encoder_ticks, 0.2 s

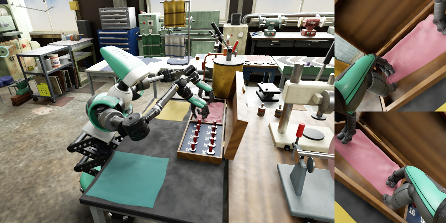R joints 130 43 -81 106 71 -86 62, 624 -101 27, 4 1 -100, 100 3 4, 24, tips 15 27 124, 24 66 126, 6 67 125, -10 40 66, -21 39 60. L joints 120 39 -70 99 66 -84 45, 657 88 25, 6 0 -100, -97 22 -6, 24, tips 15 -27 124, 23 -66 126, 6 -66 125, -10 -40 66, -21 -39 60. Torso joints 40. Base. Camera 633 -1125 606, -16 87 -47, 99 16 -3
3530,2534,1127,3260,2851,1068,2750,24,15,27,124,24,66,126,6,67,125,-10,40,66,-21,39,60,3410,2489,1250,3179,2802,1097,2563,24,15,-27,124,23,-66,126,6,-66,125,-10,-40,66,-21,-39,60,40,0,0,2048

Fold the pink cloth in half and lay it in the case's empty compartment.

3527,2534,1125,3260,2848,1070,2750,25,15,28,124,23,67,126,6,67,125,-10,40,66,-21,39,59,3407,2489,1249,3179,2799,1100,2563,24,15,-28,124,23,-66,126,6,-66,125,-10,-40,66,-21,-39,60,40,0,0,2048
